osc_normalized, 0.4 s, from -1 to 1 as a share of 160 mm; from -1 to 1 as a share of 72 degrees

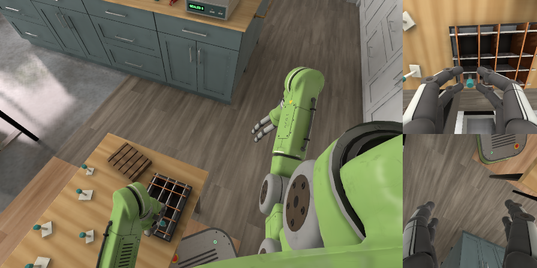R 384 -414 973, 0 0 -100, 19 98 0, 126, tips 18 -74 147, 18 74 147, -18 74 147, -18 -74 147. L 261 99 853, 0 -1 -100, 72 -69 0, 24, tips 19 20 147, 18 -20 147, -18 -20 147, -18 20 147. Base. Camera 97 -23 1596, 51 -17 -84, -32 -95 0

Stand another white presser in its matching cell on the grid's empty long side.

[-0.002, 0.000, 0.001, 0.000, 0.000, 0.000, -1.00, 0.000, 0.000, 0.000, 0.000, 0.000, 0.000, 0.000, 0.000, 0.000, 0.000, 0.000, 0.000, 0.397, 0.549, 0.032, 0.002, 0.001, 0.007, 0.60, 0.000, 0.000, 0.000, 0.000, 0.000, 0.000, 0.000, 0.000, 0.000, 0.000, 0.000, 0.000, 0.000, 0.000, 0.000]
